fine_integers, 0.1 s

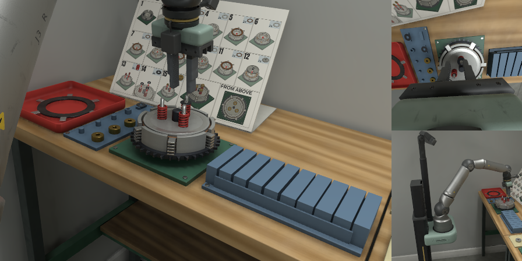R 627 190 126, 13 0 -99, 0 -100 0, 30. Camera 23 -223 372, 77 48 -43, 55 -83 7
62709,19036,12624,-31315,-11,-2028,3020

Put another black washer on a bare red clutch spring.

63884,23622,13129,-31422,-18,-1480,3020
